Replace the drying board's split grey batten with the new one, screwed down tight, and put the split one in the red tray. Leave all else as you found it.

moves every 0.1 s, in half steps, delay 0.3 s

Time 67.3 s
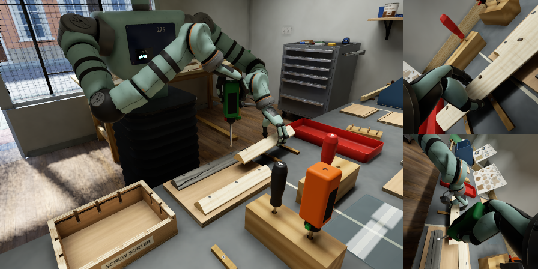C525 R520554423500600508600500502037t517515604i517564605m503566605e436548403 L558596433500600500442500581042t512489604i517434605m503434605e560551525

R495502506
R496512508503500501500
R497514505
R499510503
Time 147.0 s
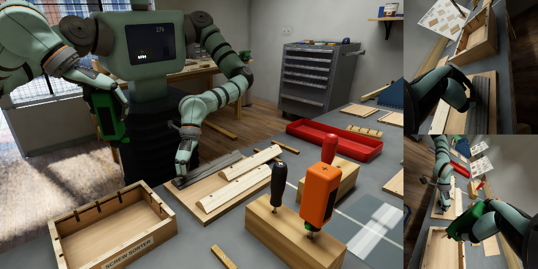C525 R449544370499600509600501503036t522516604i517565605m503564605e366529393 L483604397500600500522500598000t514471591i515453592m505463562e537551476

hold
Lm500500497
Li500502500m500500497
Lt500499500
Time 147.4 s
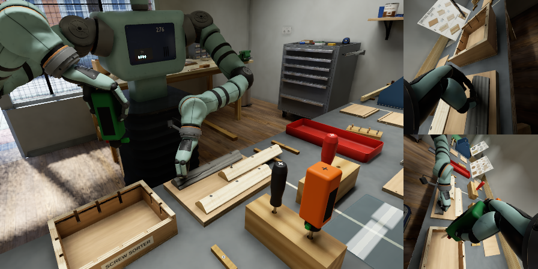C525 R449544370499600509600501503036t522516604i517565605m503564605e366529393 L483604397500600501522499598000t515471590i516454591m505463560e537551476

hold
Rt499524493i500482497 Lt500498500
hold
hold
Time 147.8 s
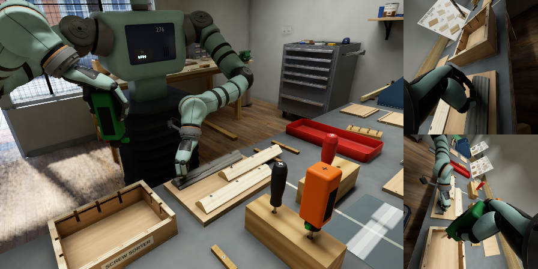C525 R448544370499600509600501503036t522516604i517565605m503564605e366529393 L483604397500600501522499598000t515471590i516455591m505463558e537551476

L501492504
L501488504
L501482502e506488494
L501480502t500498499i500502499
